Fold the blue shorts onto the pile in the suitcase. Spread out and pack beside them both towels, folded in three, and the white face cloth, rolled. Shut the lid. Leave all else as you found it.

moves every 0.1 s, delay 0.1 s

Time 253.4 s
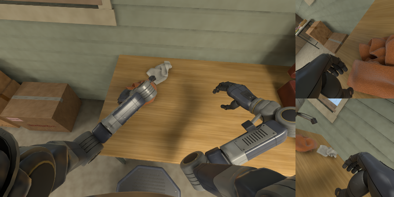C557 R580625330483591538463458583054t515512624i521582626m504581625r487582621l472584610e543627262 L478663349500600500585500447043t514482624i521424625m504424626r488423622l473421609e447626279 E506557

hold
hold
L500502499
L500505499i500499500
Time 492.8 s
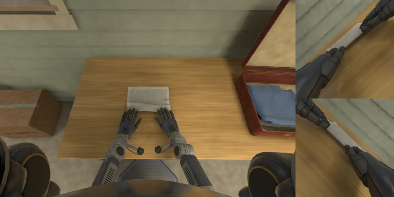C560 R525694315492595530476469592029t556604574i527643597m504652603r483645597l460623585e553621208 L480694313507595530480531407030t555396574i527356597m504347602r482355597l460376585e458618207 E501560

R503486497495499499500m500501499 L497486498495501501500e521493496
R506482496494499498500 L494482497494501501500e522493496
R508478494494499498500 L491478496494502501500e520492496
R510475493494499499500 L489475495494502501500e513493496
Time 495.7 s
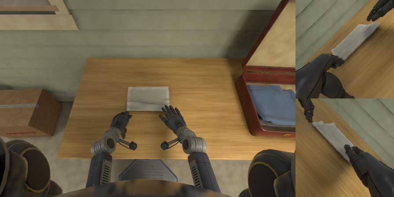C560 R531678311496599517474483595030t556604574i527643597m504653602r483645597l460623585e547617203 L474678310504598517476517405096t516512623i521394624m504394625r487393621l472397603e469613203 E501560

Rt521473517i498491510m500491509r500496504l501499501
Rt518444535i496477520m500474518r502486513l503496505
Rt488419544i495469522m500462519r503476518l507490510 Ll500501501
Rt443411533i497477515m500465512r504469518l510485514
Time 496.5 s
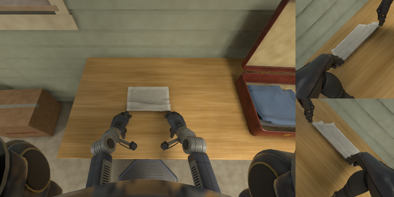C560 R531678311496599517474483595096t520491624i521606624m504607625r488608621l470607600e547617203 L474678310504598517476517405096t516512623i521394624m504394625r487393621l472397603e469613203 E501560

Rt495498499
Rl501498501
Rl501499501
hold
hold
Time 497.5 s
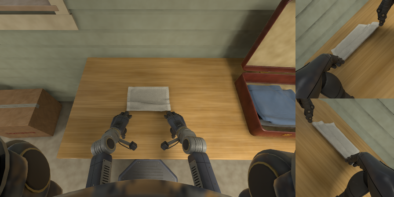C560 R531678311496599516474483595096t515487623i521606624m504607625r488607621l472603603e547617203 L474678310504599517476517405096t516512623i521394624m504394625r487393621l473399604e469613204 E501560

R499487513498501500500r500499500 L502488515498499501500e499509512
R499487515498501500500t500501501r500499500 L502488517497499501500i500501501m500502500r500501500l499499499e499511516
R499487516497501499500 L502488519497500501500
R498488517497501499500t500502501i500499501m500498501r500498500l500499501 L503488520497500500500t499499501i500502501m500502500r500502500l500501501
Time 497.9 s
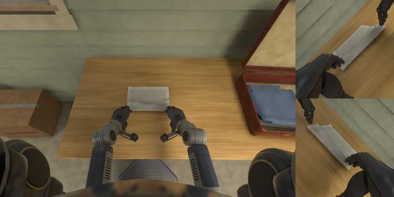C560 R531673317496599513475486596096t515489623i521605624m504605625r488606621l472604602e546620208 L475673317503599513476514404096t516511623i521395624m504395625r487394622l472397603e469616208 E501560

R498490518497501499500 L503489522497500500500
R498492518497501499500t500502501i500498501m500498500r500498500l500498501 L502492523497500501500t500498501i500502501m500502501r500502500
R499494519496502499500 L502495523496499501500m500501500
R498495519496502499500i500498501m500498500r500499500 L503496523496499501500t500498500r500502500l500501501
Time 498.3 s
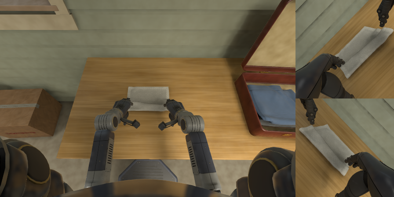C560 R530669325498600508476492597096t515491624i521603625m504603625r488603621l472601604e547625218 L476669327502600508476508403096t515509624i521397625m504397625r487397622l472398603e466623219 E501560

R497497518497501499500t500501500 L503497523496500501500t500494502i500502501m500501500
R497500516497501499500t500502500i500498500m500498500r500498500l499501499 L503500522496500501500t500499500i500501500m500502500r500502500l500501501
R497503515496501499500t500505501 L503504519497499501500t500496501i500499500r500501500
R497507514496501500500t500501500i500499500m500499500r500498500 L503507518497499500500t500493501i500501500m500503500r500501500l500501501
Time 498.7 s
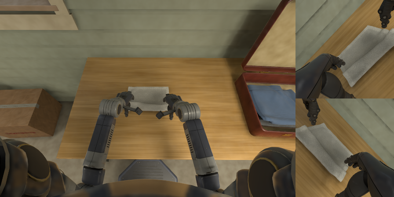C560 R529669333500600501478499598092t515494624i521600626m504601625r488601621l473598606e553630232 L477669337499600501478501403091t515506625i521399626m504399625r487399621l472400605e452630237 E501560

R497510512496501500500 L503510516497499500500t500499500i500500499m500501500
R497512510497500499500t499500500l500502499 L503511514497499500500t500497500i500503500m500501500r500501500
R498511508498500499500i500499500m500499500 L502511512497500500500t500504499i500500499
R498509506498501500500 L502509509498500500500
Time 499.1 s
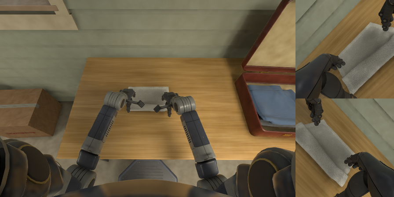C560 R528673338501600496479504598091t515494624i521600626m504600625r488601621l473597606e555630239 L479674343499600496479496402086t515502625i521401625m504400625r487399621l472400605e444631247 E501560

R499505503 L501504505i500499500
R500501500500500500500
Rt500499500 Lt500501500
hold
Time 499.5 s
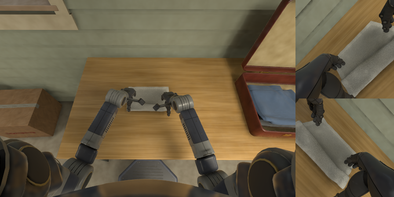C560 R528675339501600495480505598090t515495625i521599626m504600625r488601621l473597606e556631242 L479676345499600495479495402090t515505625i521400625m504400625r487400621l472400605e441630252 E501560

R500500499
L500500499
hold
R500500500 L500500498
R500500499
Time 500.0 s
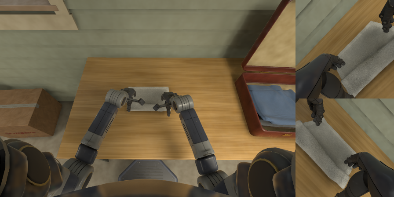C560 R528675339501600495480505598091t515494625i521599626m504600625r488601621l473598606e556631242 L479676345499600495479495402090t515506625i521400625m504400625r487400621l472400605e441630251 E501560

hold
hold
hold
R500505499 L500505499
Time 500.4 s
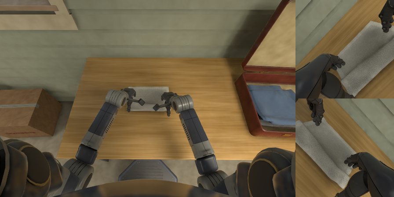C560 R528676339501600495480505598091t515494625i521599626m504600625r488601621l473598606e556631242 L479676345499600495479495402090t515506625i521400625m504400625r487400621l472400605e441630251 E501560

R500510499 L501510498
R500511499 L502511498500499501500
R500511498500501500500 L502511498
R499509498 L501510498
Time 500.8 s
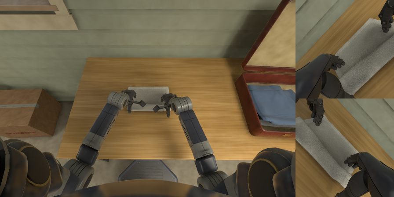C560 R528680339501600495480505598091t515494625i521599626m504600625r488601621l473598606e556631242 L479680345498600495480494402090t515506625i521400625m504400625r487400621l472400605e442630251 E501560

R499508498 L501508498
R500505499 L500506497500499499500
R500503499500501500500 L500503497
R500502498 L500501497
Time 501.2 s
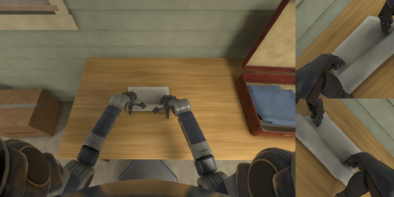C560 R528683339501600494481506598091t515494625i521599626m504600625r488601621l473598606e556631241 L480683344499600495480494402090t515506625i521400625m504400625r487400621l472400605e443630250 E501560

L500500497
R500500498 L500500497
R500499498 L500499496
R501499498 L500499495
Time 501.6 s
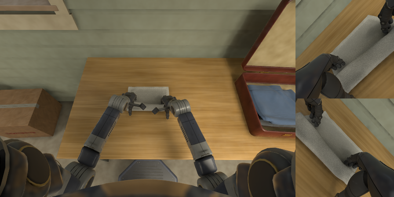C560 R527684338501600494481506598091t515494625i521599626m504600625r488601621l473598606e556631241 L480684343499600495480495402090t515506625i521400625m504400625r487400621l472400605e443630249 E501560

R501500497 L500499495
R500500497 L500500495
R500499497 L500500494
R500499497 L500500493
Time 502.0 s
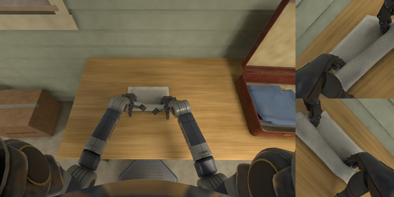C560 R527684337501600494481506598091t515494625i521599626m504600625r488601621l473598606e555630240 L480684341499600495480495402090t515506625i521400625m504400625r487400621l472400605e445631247 E501560

R500500496 L500499493
R500500496 L500499493
R500499496 L500500492
R500499496 L500500492
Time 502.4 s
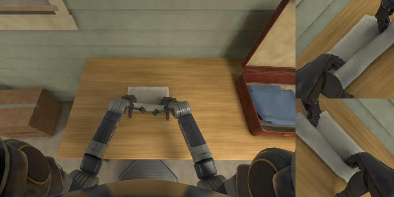C560 R527684336501600494481506598091t515494625i521599626m504600625r488601621l473598606e555630239 L480683339499600495480495402090t515506625i521400625m504400625r487400621l472400605e447631243 E501560

R500500495 L500499492
R500500494 L500499491
R500499494 L500500490
R500499494 L500500490500500501500
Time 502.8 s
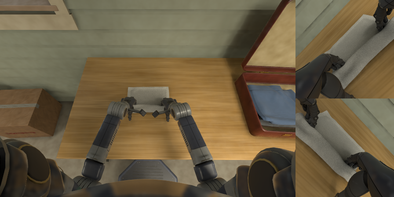C560 R527684334501600494481506598091t515494625i521599626m504600625r488601621l473598606e554630237 L480683335499600495480495402090t515506625i521400625m504400625r487400621l472400605e451630239 E501560

R500499493 L499500490e513498489
R500500492 L500500490
R500500493 L500499491
R500499496 L500500493
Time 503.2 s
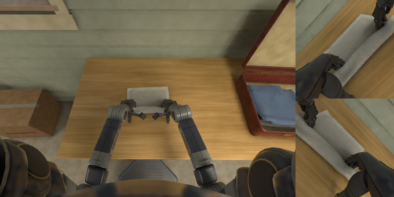C560 R527683331501600495481505598091t515494625i521599626m504600625r488601621l473598606e553630233 L479683331499600495481495402090t515506625i521400625m504400625r487400621l472400605e457629233 E501560

L500500497
hold
hold
hold
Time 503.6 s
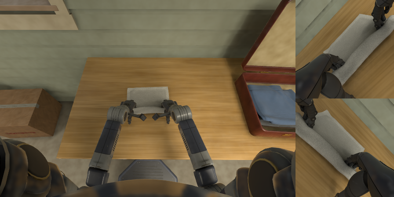C560 R527683331501600494481506598091t515494625i521599626m504600625r488601621l473598606e553630233 L479683330498600495481495402090t515506625i521400625m504400625r487400621l472400605e457629232 E501560

hold
R500499502 L500499502
R500499506 L500499506
R499498508 L500499508
R500497509t500502500i500498500m500498500r499498500l499501500 L500497509i500501500r500503500l500501500
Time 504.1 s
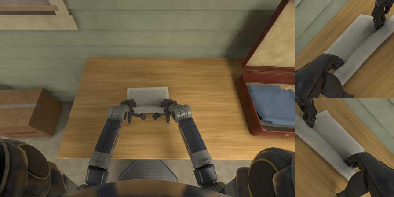C560 R527683333501600494481506598091t515494625i521599626m504600625r488601621l473598606e554630236 L479683332498600495481494402090t515506625i521400625m504400625r487400621l472400605e454629235 E501560

R500495508501500500500t500505501r500494500l500497501 L499494509t500495501i500503501m500502500r500506500l501505502
R500491509501499500500t500502500i500498500m500497500r500496500l500499501 L500491509501500499500t500497500i500503500m500503500r500503500l500499500
R501487510501499500500t500504500i500498500m500499500 L500487509t500495501i500503500m500502500r500504500l500503502
R501485511501499500500t501512501i500494501m500497500r500499500l500500501 L500484511501500500500t500487501i500507501m500504500r500501500l500502501
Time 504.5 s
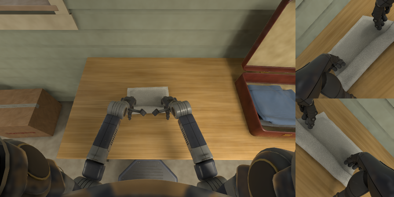C560 R527681336501600495481505598085t515497625i521597626m504597625r488596621l473596606e555630239 L480681336499600495481495402085t515502625i521403626m504402625r487404621l472403606e451630239 E501560

R501485512t500500499i501500500m499500500 L500485512501500500500t500501500i500499500m500501500l500502501
R501487513501499500500t500505500i500496500m500497500r500495500l500495502 L499487513t500495500i500503500m500503500r500503500l500503501
R500490515t500497499i500500499m500497500r500496500l500497501 L499489515501500500500t500505498i500499499m500504500r500504500l500503501
R499492517501500501500t500502499i500494499m500491500r500494500l500495502 L500492517502500500500t500497499i500506499m500505500r500505500l500505502
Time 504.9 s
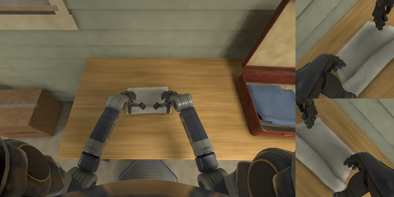C560 R528675342501600496479504598078t515502625i521594626m504596625r488594621l473594608e557631244 L479675341499600496481496402077t515498626i521406626m504405625r487406621l472406607e445631246 E501560

R498493519502500501500t500502500i500497500m500495500r500494500 L500493519t500499499i500503499m500505500r500505500l500503501
R498494521t500507500i500495500m500492500r500495500l499497500 L499494520501500499500t500494500i500507500m500509500r500505500l500503500
R497495522501499500500t500504500i500494500r500495500 L499494521t500496500i500506500m500505500r500505500l500503500
R498496522501499500500t500507500i500492500m500492500r500495500l500494499 L500495521502500499500t500493500i500510500m500508500r500505500l500503500
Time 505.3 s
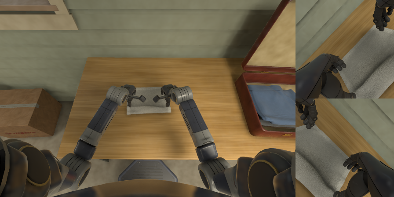C560 R527672351500600498479502598067t515506625i521588626m504588625r488587621l473587610e559630253 L479672350499600498481498402068t515495625i521412625m504412625r488413621l473413610e438629257 E501560

R498496520502499500500t500509500i500495500r500495500l500496500 L500497520t500490500i500505500r500505500l500504500
R499497518t500509500i500495500m500495500r500495500l500495500e506495519 L499498517t500490500i500505500m500505500r500505500l500504500e491493521
R500499516t500503500i500495500m500495500r500495500l500495500 L500498515501500500500t500497500i500505500m500505500r500505500l500503500e492493519
R500501515t500503500i500495500m500495500r500495500 L500500514t500497500m500505500r500505500l500503500
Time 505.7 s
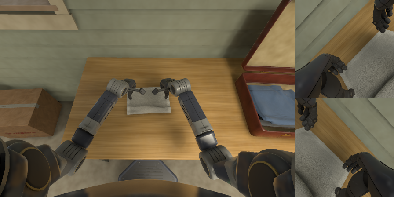C560 R526671360500600499478501597050t515515625i521581625m504580625r488581621l472582609e561628262 L479671359500600499480499402049t515484625i521420625m504420625r488419621l473418610e434626266 E501560

R499502514t500503500i500495500m500495500r500495500l500496500 L500502514t500497500i500505500m500505500r500505500l500503500
R500503513501500501500t500504500i500495500m500495500r500495500l500496500 L500503513t500496500i500504500m500505500r500505500l500503500
R500505512t500501500i500499500m500499500l500497500 L500505512t500499500i500501500m500501500r500504500l500504500
R501506512t500508498i500496499m500498499r500496500l500497500 L500507511t500492499i500504500m500502500r500504500l500506500
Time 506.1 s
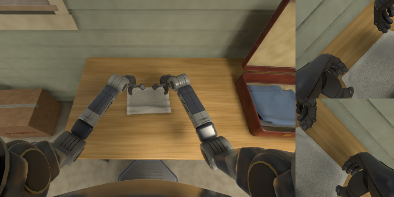C560 R526672367500600500478500597040t515519625i521574625m504573625r488574621l472576609e562626269 L479672365500600499480499402039t515481625i521427625m504426625r488425621l473422610e432624273 E501560

R500508511t500503500i500497500m500498500 L500508511t500497500i500503500m500503500l500501500
R500509510t500506499i500497500m500498500r500497500l500497500 L500508510t500494499m500502500r500503500l500504500
R500510509t501513497i500493499m500496499 L500510509t501486497i500507499m500505499
R500510507t500502500i500499500m500499500 L500510508t500497500i500501500m500501500
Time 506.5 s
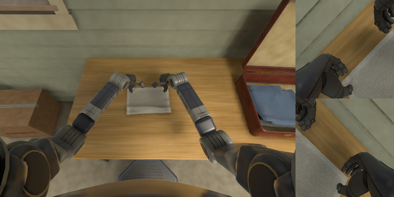C560 R526676372499600500478500597032t515524624i521570625m504571625r488570621l472572609e562624274 L479676371500600499480499402031t516476624i521430625m504429625r488429621l473426610e433622278 E501560

R500506504t500509498i500495499m500497499 L500506504t500491498i500506499m500503499
Rt499494502i500501501m500499501 Lt499507502i500498501m500500501
Rt500502500i500498500m500499500 Lt499506501
Rt500493502i500502501m500500501
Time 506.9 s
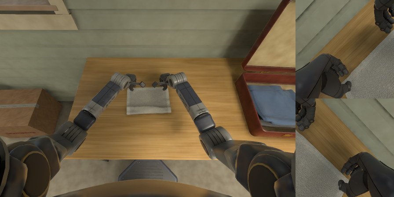C560 R526679374499600500478500597020t515532623i521566625m504568625r488569621l472571609e561623276 L479679373500600499481499402019t516468623i521435625m504432625r488431621l472429610e433621280 E501560

Rt500496501 Li500499500
hold
Ri500501500
hold
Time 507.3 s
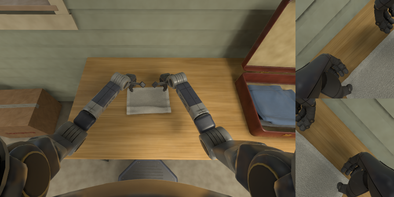C560 R526679374499600500478500597027t515526625i521568626m504568626r488569621l472571609e561623276 L479679373500600500481500402028t515475624i521432626m504431626r488431621l472429610e433621280 E501560

hold
R499495494t500498500i500502500m500502500r500501500l500501500 L500495494501501500500t500502500i500499500m500499500r500499500l500499500
R498491490500499500500t500496500i500503500m500504500r500503500l500503500 L501492489501502500500t500504500i500497500m500497500r500497500l500497500
R497489488500498500500i500503500 L500491486500502500500i500497500
R497489486500498500500t500497500i500503500m500503500r500503500l500503500 L501489485500503500500t500503500i500497500m500497500r500497500l500497500
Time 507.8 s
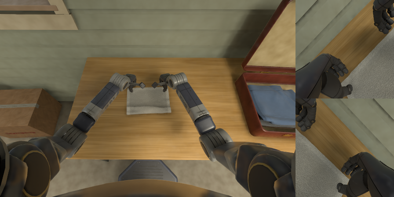C560 R526677372499600500477500597031t515524625i521570626m504570626r488570621l472572609e562624274 L479677371500600500479500402031t515476624i521430626m504430626r488430621l472428610e433622277 E501560

R496489485500498500500t500497500i500503500m500503500r500503500l500504500 L501489484499503500500t500503500i500497500m500497500r500497500l500497500
R496489484500498500500t500497500i500503500r500503500 L501489483499503500500t500503500i500497500m500497500r500497500l500497500
R496490482500497499500t500495500i500505500m500504500r500505500l500505500 L501491481500504500500t501505500i500495500m500495500r500496500l500496500
R496492481500497500500t500497500i500503500r500503500l500502500 L501492479500504500500t501503500i500497500m500497500e499505484
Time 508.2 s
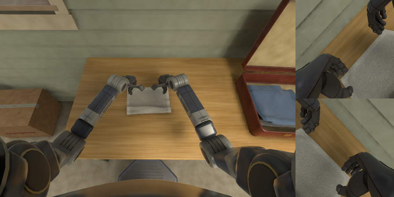C560 R524672366499600500474499596040t515520625i521574626m504574626r488575621l472577609e561627267 L480672363500600500474500403040t514481624i521426626m504426626r488425621l472423610e432625270 E501560

R496494480500497500500t500494500i500505500m500505500r500505500l500505500 L501494478500504500500t500505500i500495500m500495500r500495500l500495500e500505483
R497497478499497500500t500497500i500502500m500503500r500502500l500502500 L501497477500504500500t500503500i500497500r500497500
R497499476499497500500t500494500i500506500m500506500r500506500l501504500 L502500475500503500500t500506500i500494500m500494500r500494500l500494500
R498501473500497500500t500497500i500503500m500503500r500503500 L502502473499503501500t500503500i500497500m500497499r500497500l500497500
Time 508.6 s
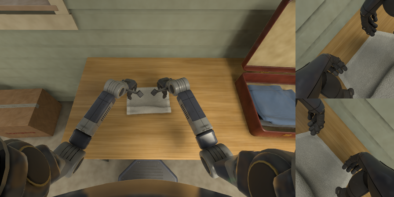C560 R523670358500600500470500595049t515515625i521579626m504579626r488579621l472582609e561628262 L480670355500600500469501405049t515485624i521421626m504421626r488421621l472418610e433627263 E501560

R498503472500498500500t500494500i500506500m500506500r500506500l501504500 L503503472499503501500t500506500i500494500m500495500r500494500l501497500
R498504473500498500500t501497500i500503500m500503500r500503500l500504500 L503504472500503500500t500503500i500497500m500497500r500497500l500498500
R498504476500497500500t501494500i500506500m500506500r500506500l500506499 L502505475500502500500t500506500i500494500m500494500r500494500l500495499
R499505479500497500500t500496500i500503500m500503500r500504500 L501505480500502500500t500504500i500497500m500497500r500497500
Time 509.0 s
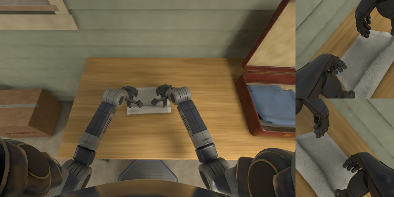C560 R521671345500600500466500594061t515509625i521585626m504585626r488585621l473587609e558631247 L481672343500600500465500406061t515491624i521415626m504415626r488415621l472413610e445631245 E501560

R499506485t500495500i500505500m500505500r500505500l500504499 L501505486500502500500t500505500i500496500m500496500r500495500l500496499
R500506491500499500500 L500506491m500497500r500497500l500497499
R500507495500499500500 L500507495500501500500
R500508496 L500509496
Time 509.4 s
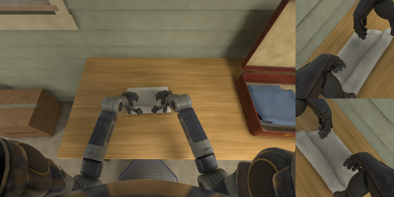C560 R521674340499600500463499593071t515504625i521590626m504590626r488590621l473592608e556631243 L481674338500600500463500407070t515496624i521411626m504411626r487410622l472408608e451630240 E501560

R500509497 L500510496
R500510497 L500510497
R500510497 L500510497
R500510498 L500509498
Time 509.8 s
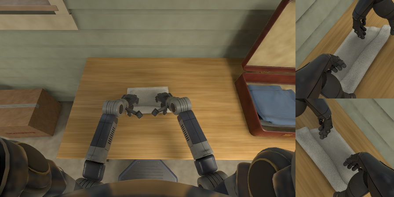C560 R521678339499600500463500593072t515504625i521590626m504591626r488591621l472592608e556631241 L481678337500600500462500407071t515496624i521410626m504410625r487409622l472408608e453630238 E501560

R500509499 L500509498
R500509499 L499509499
R500508499 L500508499
R500506499 L500506499
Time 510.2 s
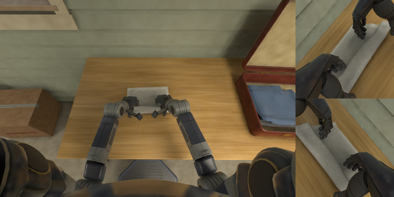C560 R521682339499600500463500593072t515504625i521590626m504591626r488591621l473592608e556631241 L482682336500600500462500407071t515496624i521410626m504410625r487409622l472408608e454630237 E501560

R499503499 L500503499
hold
hold
hold
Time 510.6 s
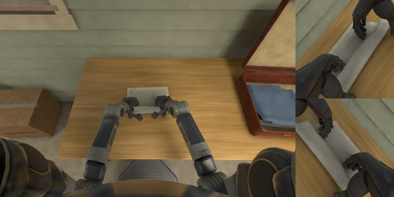C560 R521684339499600500463500593072t515504625i521590626m504591626r488591621l473592608e556631241 L482684336500600500462500407071t515496624i521410626m504410625r487409622l472408608e454630237 E501560

R500499498t500501500r500495500l500496501 Lt500497500m500501500r500502500l500501500
Rt500509500i500496500m500497499 L500500498t500491500i500503500m500502500r500505500l500503501
R500500497t500504500m500495500 L500500497t500496500i500504500m500505500r500504500
Rt500503500m500495500r500497500l500497500 L499499497t500497500m500505500r500505500l500502500
R500499497t500501500i500496500m500496500 Li500504500m500505500l500501499
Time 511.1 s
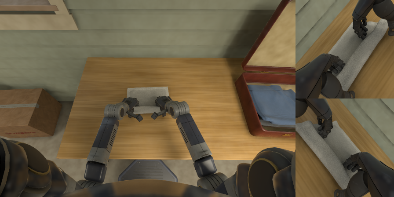C560 R521684338499600500463500593063t515509625i521587626m504587625r488586621l472588609e555631240 L482684336500600500462500407062t515491624i521413626m504413625r487413622l473413610e455630236 E501560

Rt500504500i500498500m500499500r500496500l500497500 L500500497t500494500i500502500m500501500r500504500l500502499
R499499498t501514499i500494500m500497500l500497500 L500500497t500497500i500502500m500503500r500503500l499496499
R499499497t500503500i500496500m500495500r500495500l500496500 L500499497t500496500i500502500r500505500l499502498
Rt500501500i500496500m500495500r500497500 Lt501488498i500508499m500505499r500505500l499503498
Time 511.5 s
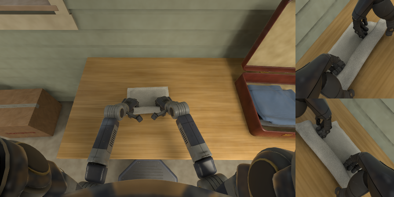C560 R521684337499600500463500593051t516517624i521582626m504583625r488582621l473583609e555630240 L481684335500600500462500407056t515487624i521416626m504417625r488418622l473416611e456629236 E501560

R500500497t500504500i500497500m500498500r500495500l500496500 L500499498t500496500i500505500m500505500r500504500l499500499
Rt501515497i500493499m500498499 L500499497i500505500m500505500l499501499
R500499498t500503500i500495500m500495500r500496500l500496500 Lt500493500i500505500m500503500r500504500l500505500
R500499498 L500500498t501480496i500510499m500505499r500504500
